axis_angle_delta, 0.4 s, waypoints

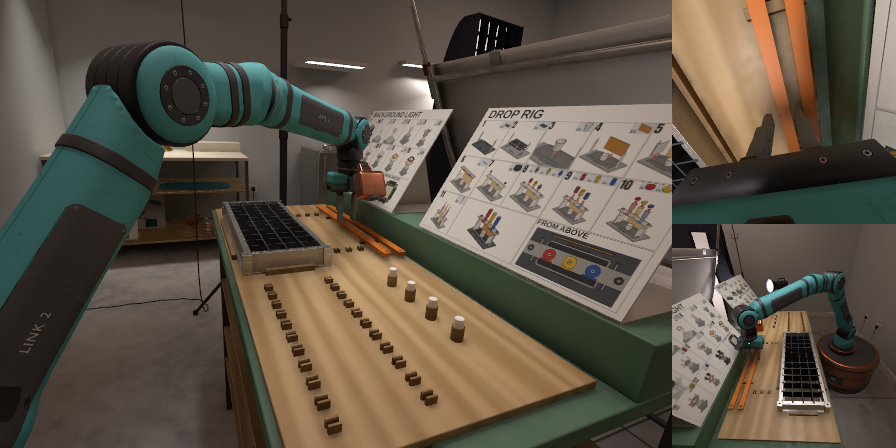R 850 429 51, 0 0 -100, 98 -18 0, 29. Camera 314 -360 299, 52 81 -27, 85 -53 5

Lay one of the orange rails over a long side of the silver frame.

position: 0.0 0.0 -1.8
